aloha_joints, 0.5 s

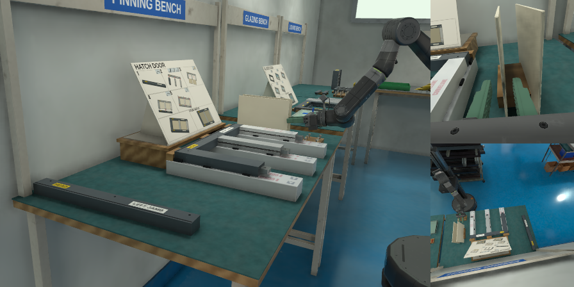R joints -33 69 72 45 -49 155, 757 251 885, 98 0 -17, 0 -100 -2, 28. Torso joints 483. Base. Camera 400 1771 1202, 41 -87 -28, -90 -44 4
[-0.569, 1.203, 1.257, 0.778, -0.854, 2.701, 0.26, 0.483, 0.000, 0.000, 0.000]

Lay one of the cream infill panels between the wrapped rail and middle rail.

[-0.513, 1.276, 1.068, 0.790, -0.744, 2.624, 0.26, 0.483, 0.000, 0.000, 0.000]
